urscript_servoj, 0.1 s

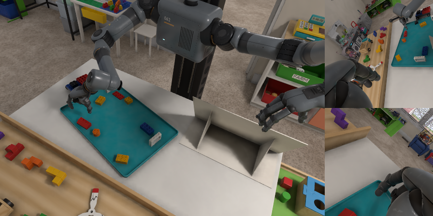R joints 55 32 -57 86 32 -115 124, 628 -166 836, 1 0 -100, 28 -96 1, 47, tips 16 3 123, 27 88 125, 6 44 75, -13 40 66. L joints 41 99 -7 68 122 -104 -51, 462 560 1161, 0 0 -100, -62 78 0, 96, tips 17 13 122, 29 -106 123, 6 -107 125, -18 -107 121. Torso joints 578. Base. Camera 1008 502 1607, -59 -36 -72, -59 80 8
servoj([0.9575, 0.5608, -0.9966, 1.5043, 0.5599, -2.0037, 2.1587]) # right
rq_move(131) # right
set_thumb([0.016, 0.003, 0.123]) # right
set_index([0.027, 0.088, 0.125]) # right
set_middle([0.006, 0.044, 0.075]) # right
set_ring([-0.013, 0.040, 0.066]) # right
servoj([0.7170, 1.7198, -0.1243, 1.1784, 2.1324, -1.8184, -0.8899]) # left
rq_move(0) # left
set_thumb([0.017, 0.013, 0.122]) # left
set_index([0.029, -0.106, 0.123]) # left
set_middle([0.006, -0.107, 0.125]) # left
set_ring([-0.018, -0.107, 0.121]) # left
set_torso([0.578])
set_base([0.000, 0.000, 0.0000])

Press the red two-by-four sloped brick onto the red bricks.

servoj([1.0955, 0.5403, -1.1255, 1.3939, 0.7647, -2.0072, 2.3627]) # right
set_index([0.027, 0.089, 0.125]) # right
set_middle([0.006, 0.044, 0.074]) # right
servoj([0.7141, 1.7202, -0.1237, 1.1781, 2.1340, -1.8172, -0.8911]) # left
set_base([0.000, 0.000, -0.0002])
